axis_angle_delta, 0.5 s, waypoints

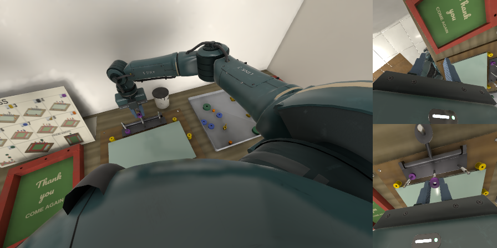R 537 -48 930, 0 -1 -100, -15 -99 1, 23. L 317 351 1044, -1 1 -100, 71 -71 -1, 45. Base. Head -31 53. Camera 93 -38 1365, 52 -31 -80, -51 -86 0

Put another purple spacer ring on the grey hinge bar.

right position: -0.1 0.3 -3.7; rotation: -1.00 0.01 0.00 2.8; gripper: 0.0
left position: 0.0 0.0 0.0
base: 0.0 0.1 0.0
head: 0.8 -0.2
